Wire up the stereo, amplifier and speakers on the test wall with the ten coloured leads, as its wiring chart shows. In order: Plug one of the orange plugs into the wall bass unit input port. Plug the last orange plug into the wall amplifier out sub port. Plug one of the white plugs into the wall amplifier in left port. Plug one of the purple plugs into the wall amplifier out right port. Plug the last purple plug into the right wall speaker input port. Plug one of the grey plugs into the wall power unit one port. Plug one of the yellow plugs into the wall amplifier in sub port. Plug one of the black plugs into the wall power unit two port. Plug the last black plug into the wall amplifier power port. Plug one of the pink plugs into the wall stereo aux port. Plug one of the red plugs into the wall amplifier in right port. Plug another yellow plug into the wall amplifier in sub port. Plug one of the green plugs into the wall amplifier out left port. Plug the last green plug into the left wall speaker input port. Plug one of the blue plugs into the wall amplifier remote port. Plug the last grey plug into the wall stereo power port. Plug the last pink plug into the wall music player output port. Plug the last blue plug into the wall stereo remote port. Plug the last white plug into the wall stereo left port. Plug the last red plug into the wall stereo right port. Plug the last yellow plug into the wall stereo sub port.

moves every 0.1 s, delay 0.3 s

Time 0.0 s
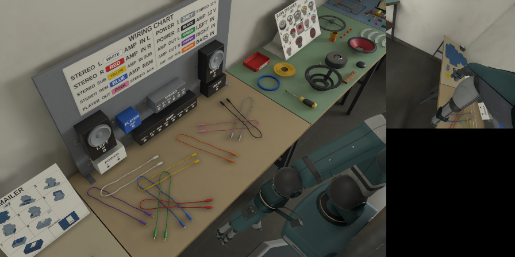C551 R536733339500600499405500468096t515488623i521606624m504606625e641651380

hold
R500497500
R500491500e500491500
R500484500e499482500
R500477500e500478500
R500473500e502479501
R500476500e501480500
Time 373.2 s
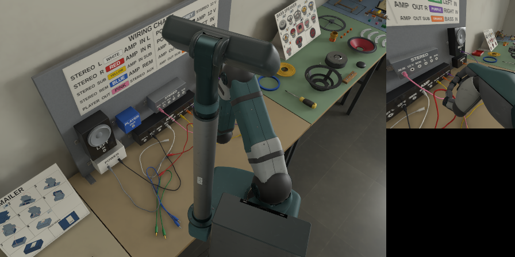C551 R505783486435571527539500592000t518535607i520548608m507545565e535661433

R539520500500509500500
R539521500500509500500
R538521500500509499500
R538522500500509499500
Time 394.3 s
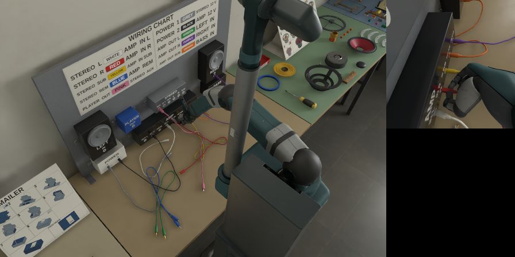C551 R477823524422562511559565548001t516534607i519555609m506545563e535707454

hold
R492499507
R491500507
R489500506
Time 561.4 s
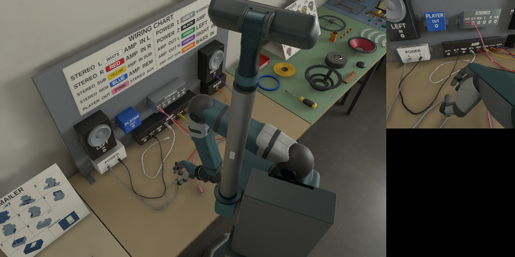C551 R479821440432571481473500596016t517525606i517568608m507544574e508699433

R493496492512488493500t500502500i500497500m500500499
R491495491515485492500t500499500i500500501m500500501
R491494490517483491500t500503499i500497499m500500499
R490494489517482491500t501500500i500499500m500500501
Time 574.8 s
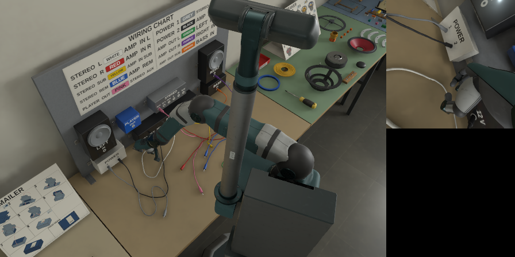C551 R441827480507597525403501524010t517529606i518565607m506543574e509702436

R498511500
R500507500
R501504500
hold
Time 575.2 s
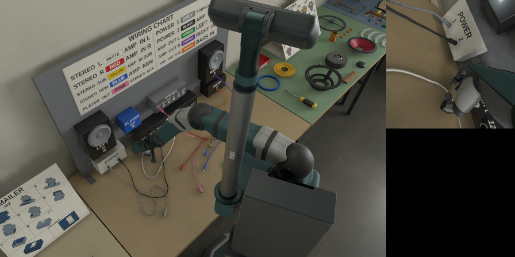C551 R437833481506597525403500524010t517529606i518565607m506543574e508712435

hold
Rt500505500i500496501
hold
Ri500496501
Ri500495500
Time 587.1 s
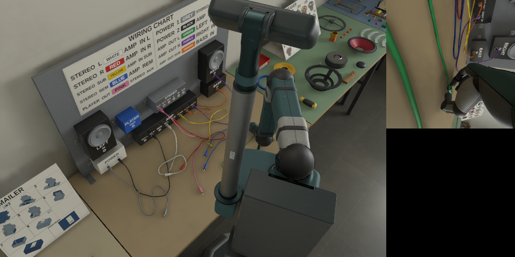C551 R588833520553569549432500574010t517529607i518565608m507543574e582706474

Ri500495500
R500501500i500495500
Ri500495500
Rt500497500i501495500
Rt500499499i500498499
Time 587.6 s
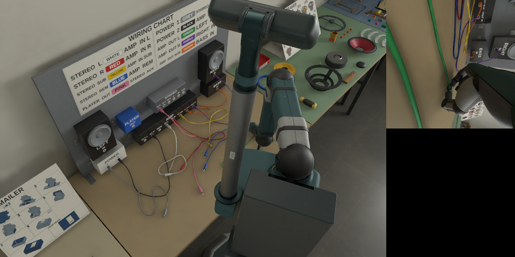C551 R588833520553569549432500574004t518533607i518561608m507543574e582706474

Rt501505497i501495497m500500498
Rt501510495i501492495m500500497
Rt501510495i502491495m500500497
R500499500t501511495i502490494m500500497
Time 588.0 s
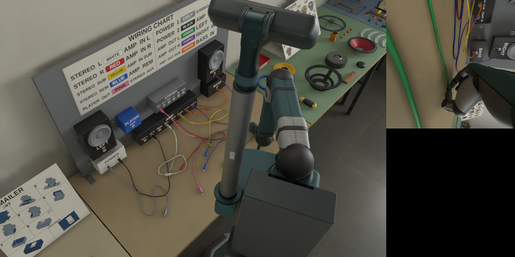C551 R588833520553569549432500574003t517532606i518557608m507543574e582706474

R500497500i502489494m500500497
R500494500t501509496i502491495m500500497
R500491500t500505497i501494497m500500497
R500488500t500504498i501495498m500500497
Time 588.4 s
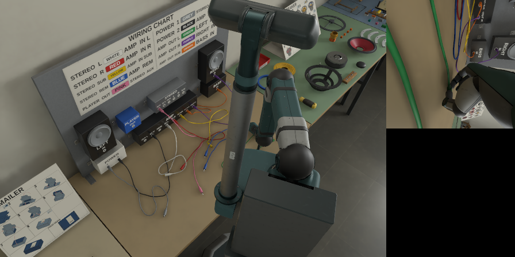C551 R588833520553570549432500574001t518535606i519557608m507543571e582705474

R500485501m500500497
R501484500m500500497
R501484500i501495497m500500497
R501486500
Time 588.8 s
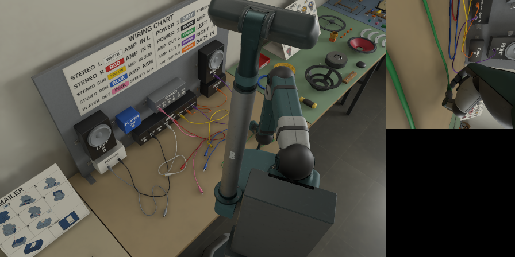C551 R588830520553569549432500573001t518534606i518557608m507544567e582702474

R500489500m500501499
R500493500
hold
hold
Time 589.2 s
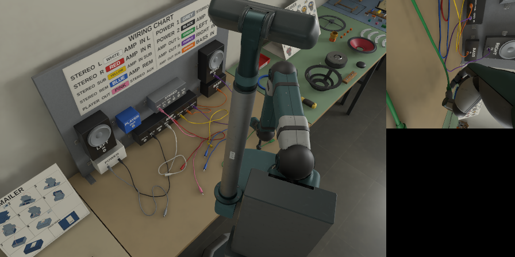C551 R588823520553569549432500574001t518534606i519557608m507544563e582695473

hold
R490499495499496498500
R478498490498492496500
R468497487497489495500
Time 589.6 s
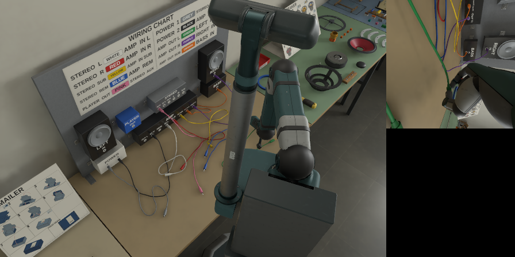C551 R588821520553569549432500574001t518534606i519557608m507545563e582693473

R461497484497487494500
R455497480497484493500
R448496478496481492500t501505498i501494497
R444495476496479491500
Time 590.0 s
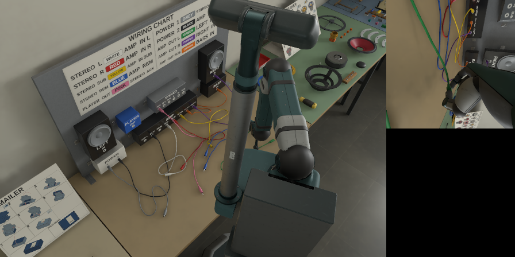C551 R577820516551568553423507564001t518534606i519557608m507545563e576691472

R442495475497477490500t500506497i501493496
R442495475498477490500t500508496
R442496475498477491500t501509496i502491495
R442496475498477491500t501510495i502490494
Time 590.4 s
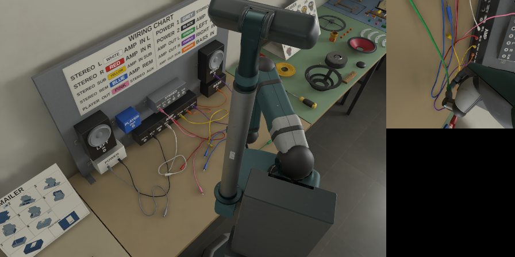C551 R555818507542565564410521538001t518534606i518557608m507545563e561687469

R441495475498476490500t501511494i502489493
R441495474499477491500
R441495474500477491500t501512494i502488493
R441495474500477491500
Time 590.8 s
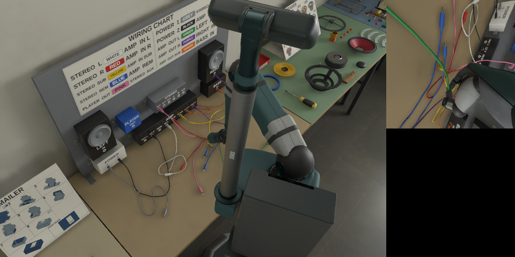C551 R530816497527561574407536505001t518534606i518556608m507545563e543683461

R441495475500477491500
R442495475501478491500
R442495474501478492500
R442495474501479492500
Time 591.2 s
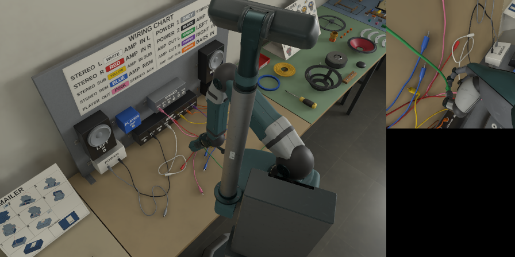C551 R504814487508559581417549473000t517535606i526554608m507545563e529679449

R443495476501480492500t504511495
R446499482502483493500
R450504490501487495500t505511494i495489492
R459512504501493497500
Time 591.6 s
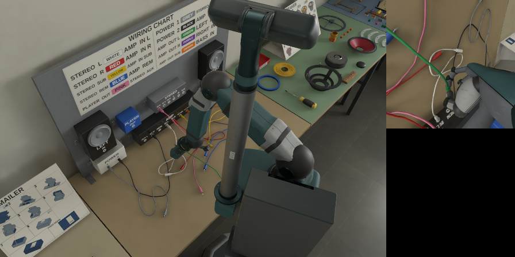C551 R478812477489557581437559450000t516535606i527554608m507545563e519677437

R468518516
R475518520i502489493
R479514519500501500500
R482510516
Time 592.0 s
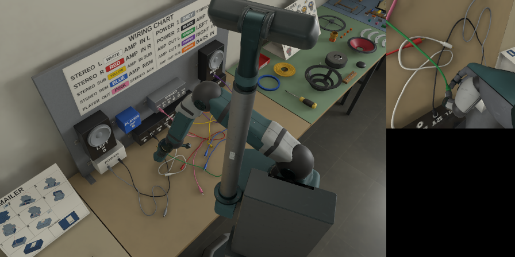C551 R458815476480557580450564442001t519534607i518556608m507545563e512683432

R485506513500501501500
R490503510500501501500t501512494i501492495m500501499
R494501506t501510495i501493496
R496501503t501507497i501496498
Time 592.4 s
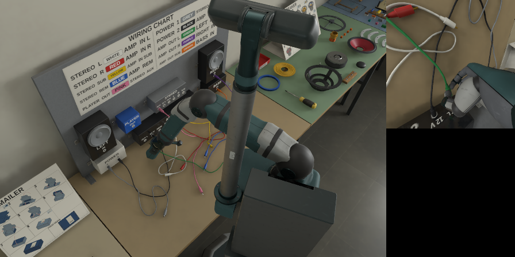C551 R449821484481557580450564442001t520534607i519556608m507545563e510695434

hold
R499500501t500506497
hold
hold
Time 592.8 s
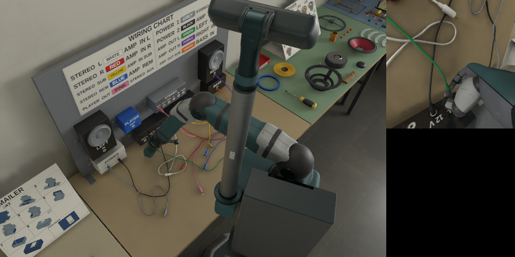C551 R447822487481557580449564443002t520534607i519556608m507545562e510698435

hold
hold
R500499500496503498500
R499498500493506496500
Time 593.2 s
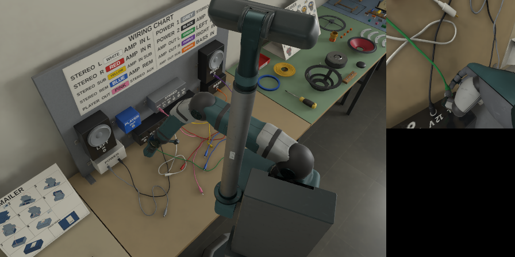C551 R447822487481557580449564443001t519534607i519556608m507546562e510698435

R499498501492507494500
R499499500491508494500
R499499500493507495500
R499499500496504497500
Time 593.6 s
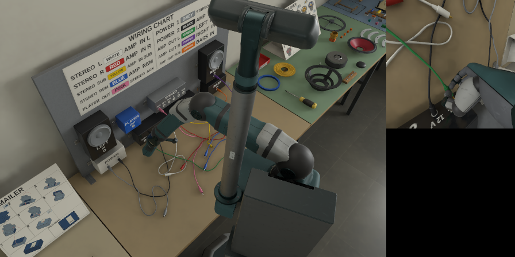C551 R447822487488563577448562442001t519534607i519556608m507546562e510699435

R499499501498502498500
R500499500499501499500
hold
hold
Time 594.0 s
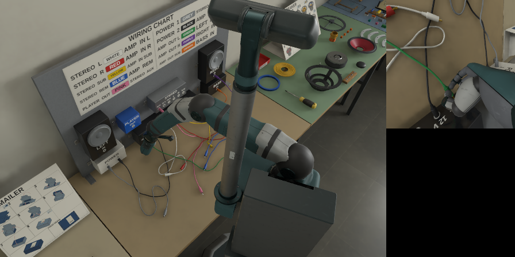C551 R447822487499570572447560440001t519534607i519556608m507546562e509701435

R500500500
hold
hold
R499500501496505497500
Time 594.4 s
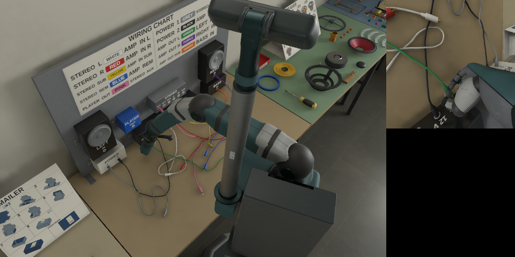C551 R447821487500570571447560440001t519534607i519556608m507546562e509701436

R498501502492509493500
R498502502491510492500
R498501503492509493500
R498500503496505496500
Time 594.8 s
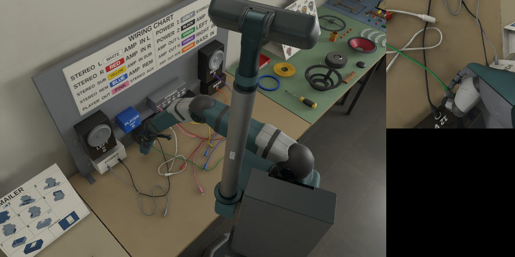C551 R446822487505573568446559440001t519534607i519556608m507546562e509702436

R497499503
R497499503i501495497
R496500504500500500500t499506497
R496499504
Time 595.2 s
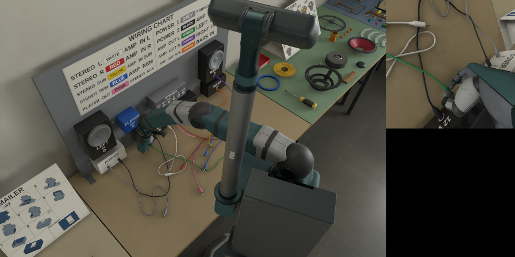C551 R446822488518578560445559441001t519534607i519556608m507546562e509711436

R495498503
R495498502503497503500t500507496i501494497
R498500501505495506500t500506497i501495497
R501499500507494507500
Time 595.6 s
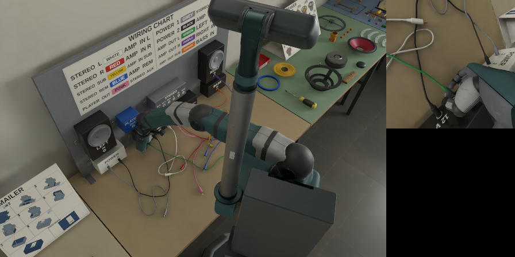C551 R444822490518578560445559441001t519534607i519556608m507546562e509714437

R501499499507493506500
R501499499507493506500
R500500499507493506500
hold
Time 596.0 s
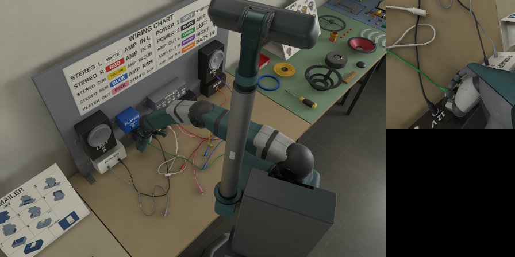C551 R443821490507574567445559441001t519534607i519556608m507546562e509709436

hold
hold
hold
hold
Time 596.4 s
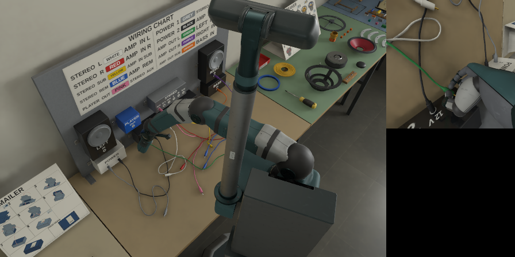C551 R443821490498569573446560441001t519534607i519556608m507546562e509704436

R501500500
R502500499
R503500497
R504500496
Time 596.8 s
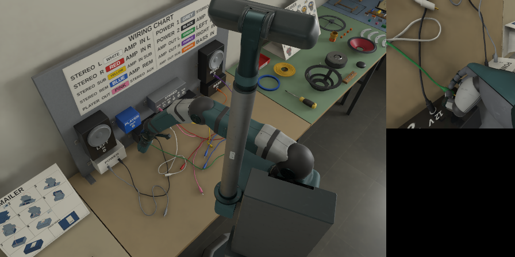C551 R443821490498569573446560441001t519534607i519556608m507546562e509704436

R504499497
R503499498
R502500498
hold
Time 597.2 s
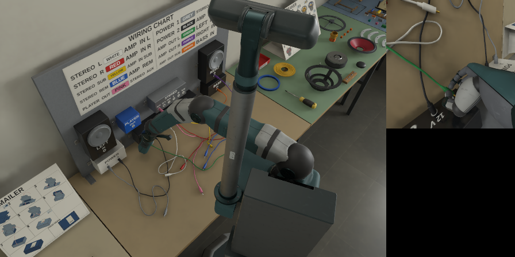C551 R444821489498569573446560441001t518534607i519556608m507546562e509703436

hold
hold
hold
R507500493
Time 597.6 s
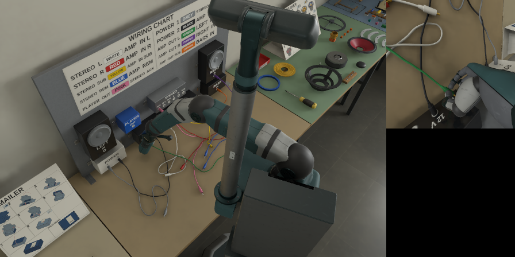C551 R445821488498569573446560441001t518534607i519556608m507546562e509702436

R513500487500501501500
R512500490498507503500
R508501495496513505500t501507496i500494497
R505502498494518506500t501506496i500495497
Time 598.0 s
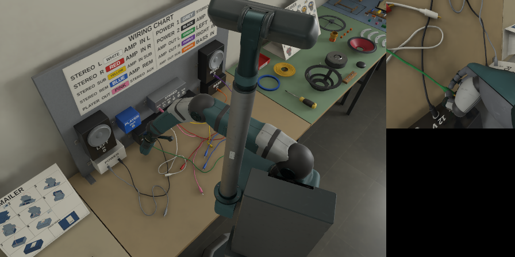C551 R447822486498569572445560441001t518534607i519556608m507546562e509701435

R504502499493521507500
R505501500493523508500
R506501500492524509500t500506497
R506502499492524510500t500507497i501494497
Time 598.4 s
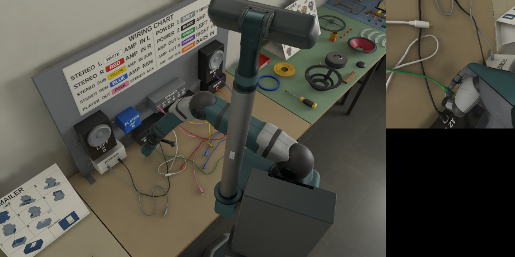C551 R450822484507574567429551451001t519534607i518556608m507546562e510698435

R506503499492524510500t500508496i501492496
R506502500491524510500t500507496i501493496
R507502500491524510500t500508496
R507502500491524511500t500506497i501495497
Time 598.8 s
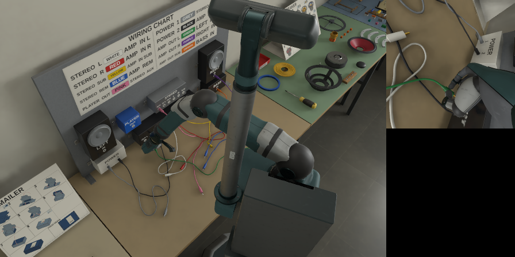C551 R453823483518583553410535476001t519534607i518556608m507546562e511697436

R507503500491524511500i501494497
R507502501491523511500
R508502501491523510500
R508502500491522510500
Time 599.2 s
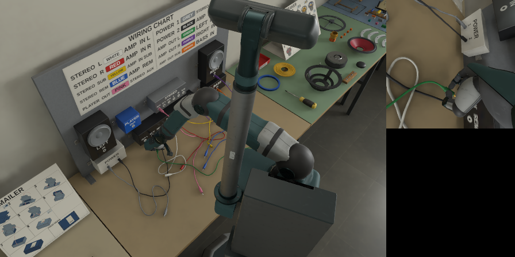C551 R456825483520592533402518508001t518535607i518557609m507546562e512696438

R507502500492520510500
R506502500493518509500
R506503500493516508500
R506504500494514507500
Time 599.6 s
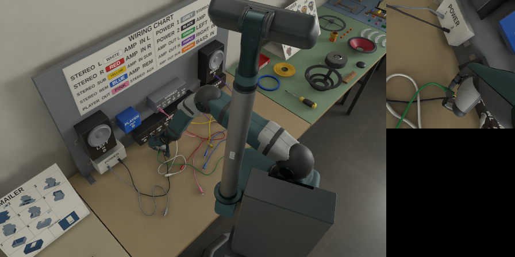C551 R459826482513598514408506539001t518535607i518557609m507546562e514695440

R505506500495512506500
R503511500497508504500
R502516500499503502500
R501516500500501501500
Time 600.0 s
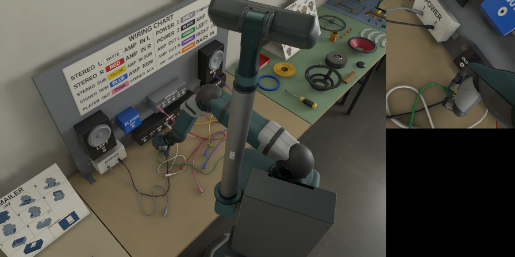C551 R461828481503600502419501559001t518535607i518557609m507546562e515695442

R501512500
hold
Rt500507497i501493496
R500503500t501509496i502492495
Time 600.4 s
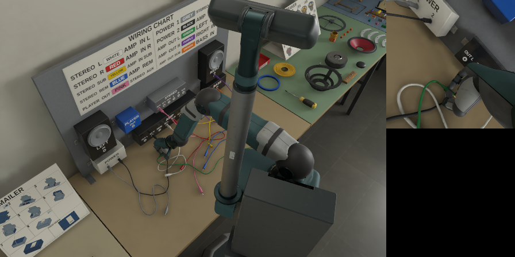C551 R461834481500600500422500563002t518534606i518556608m507546562e515701443

Rt501510495i502491495
Rm500500501
Rt500507497i501495497m500499503
Rt499500499i499503499m500499506
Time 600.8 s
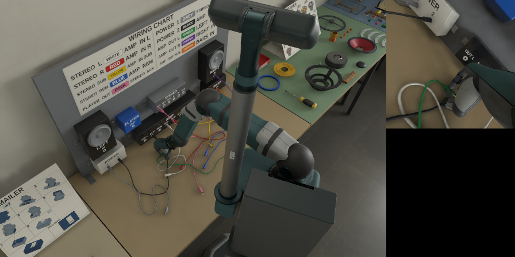C551 R461834482500600500422499563001t518534606i519556608m507546562e515702443

Rt499495500i498508500m500498508
Rt499494501i498509500m500500506
Rt500494502i499507501m499500506
Rt500498500i500503500
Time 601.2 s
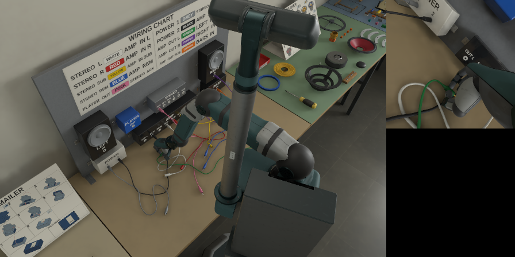C551 R461834481500600500423500563002t518534605i519557607m507544567e515702443

Rt500499500
Ri500499500m500500501
R501498500
R501495500
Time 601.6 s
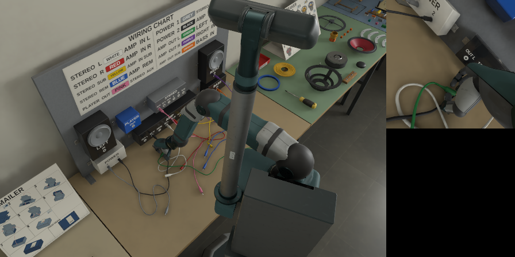C551 R461835481500600500422500563011t517529606i518566608m506544574e515702443

R500492500
R500490500
R500486500
R500484500
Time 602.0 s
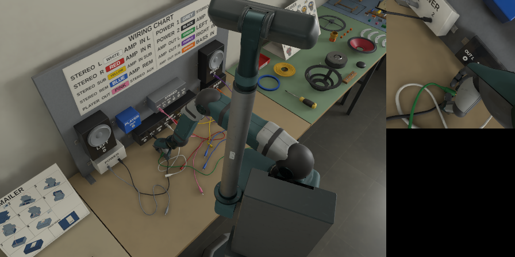C551 R462833481500600500422500563011t517528606i518565608m506544574e515701443

R500483500
R500485500
R500487500
R500491500t500501500
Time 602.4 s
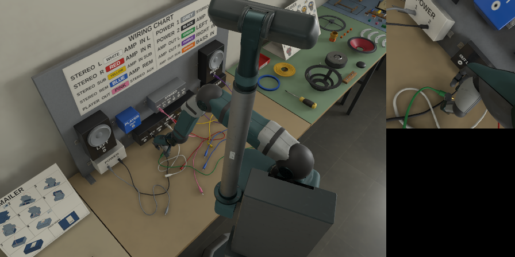C551 R461827481500600500422500563011t517528606i518565608m506544574e515696442

R500495500
hold
hold
R501501502501496497500
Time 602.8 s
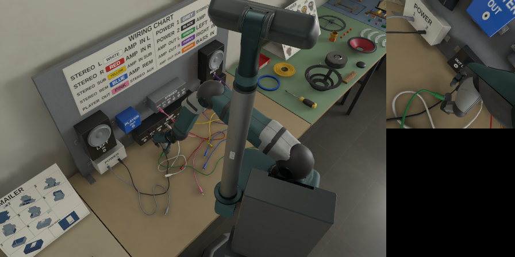C551 R461822481500600500422500563011t517529606i518565608m506544574e516691442

R502502504503492494500
R502502506504489492500
R503502506505488492500
R503502506505488492500
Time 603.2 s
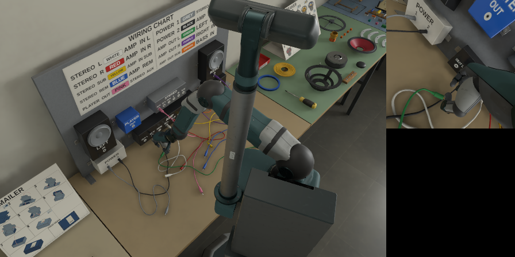C551 R462823482503600502420501560010t517529606i518565608m506544574e516691442

R503502505504489493500
R502501505503491494500
R502501504502493495500
R502501503502495497500
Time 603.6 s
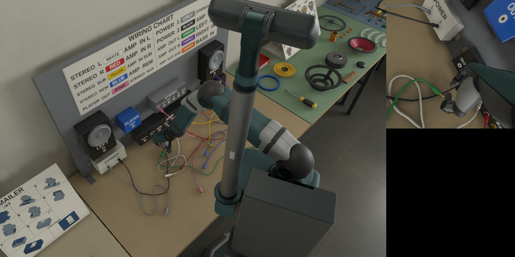C551 R463824485514598510411508545010t517529606i518565608m506544574e516692442

R501500502501497498500
hold
R500500500500499500500
hold
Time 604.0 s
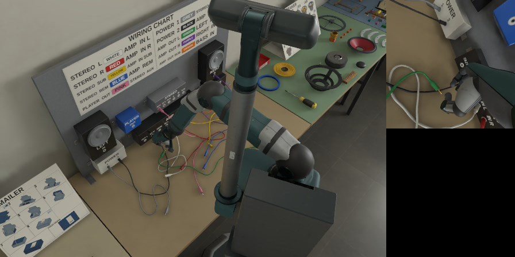C551 R464824487519597515408512537010t517529606i518565608m506544574e517693443

hold
R499505494
R497510488499500501500
R496512485
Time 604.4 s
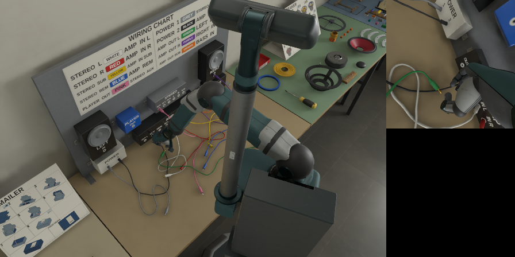C551 R464824487519597516407513536010t517529606i518565608m506544574e517693443

R496513486499500501500
R497513491
R498513496
R499511498
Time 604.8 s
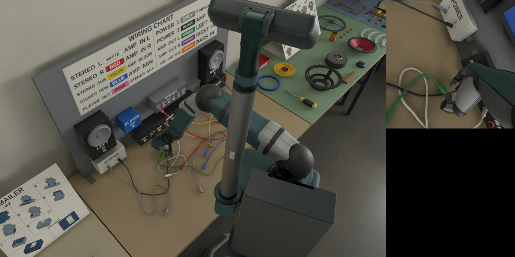C551 R463828482518597514407512535010t517529606i518565608m506544574e515695442

R500508499500500500500
hold
R500501500
Rt500505500i500496501
